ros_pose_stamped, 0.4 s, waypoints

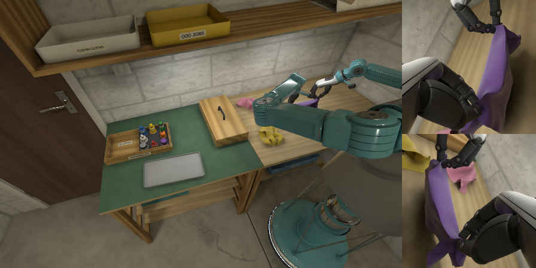R 526 -156 932, 0 0 -100, 71 71 0, 0, tips 16 41 123, 20 55 124, 4 54 123. L 526 14 931, 0 0 -100, -70 72 0, 0, tips 16 -42 122, 21 -55 124, 4 -56 124. Base. Camera -122 687 1609, 65 -14 -75, -28 -96 -6
right_pose: {position: {x: 0.5255, y: -0.1560, z: 0.9317}, orientation: {x: 0.383, y: 0.924, z: -0.001, w: 0.001}}
right_gripper: {position: 0.0000}
right_thumb: {thumb_x: 0.0159, thumb_y: 0.0410, thumb_z: 0.1225}
right_index: {index_x: 0.0200, index_y: 0.0550, index_z: 0.1243}
right_middle: {middle_x: 0.0039, middle_y: 0.0538, middle_z: 0.1232}
left_pose: {position: {x: 0.5260, y: 0.0143, z: 0.9309}, orientation: {x: -0.377, y: 0.926, z: 0.001, w: 0.002}}
left_gripper: {position: 0.0000}
left_thumb: {thumb_x: 0.0161, thumb_y: -0.0417, thumb_z: 0.1223}
left_index: {index_x: 0.0207, index_y: -0.0555, index_z: 0.1244}
left_middle: {middle_x: 0.0039, middle_y: -0.0559, middle_z: 0.1242}
base: {forward: 0.0000, left: 0.0000, turn_left: 0.000}

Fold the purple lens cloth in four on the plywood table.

right_pose: {position: {x: 0.5254, y: -0.1573, z: 0.9333}, orientation: {x: 0.383, y: 0.924, z: -0.002, w: 0.001}}
right_thumb: {thumb_x: 0.0176, thumb_y: 0.0552, thumb_z: 0.1168}
right_index: {index_x: 0.0201, index_y: 0.0443, index_z: 0.1202}
right_middle: {middle_x: 0.0042, middle_y: 0.0513, middle_z: 0.1222}
left_pose: {position: {x: 0.5259, y: 0.0149, z: 0.9335}, orientation: {x: -0.380, y: 0.925, z: 0.002, w: -0.002}}
left_thumb: {thumb_x: 0.0173, thumb_y: -0.0564, thumb_z: 0.1162}
left_index: {index_x: 0.0206, index_y: -0.0458, index_z: 0.1208}
left_middle: {middle_x: 0.0043, middle_y: -0.0518, middle_z: 0.1229}
base: {forward: 0.0000, left: 0.0002, turn_left: 0.000}
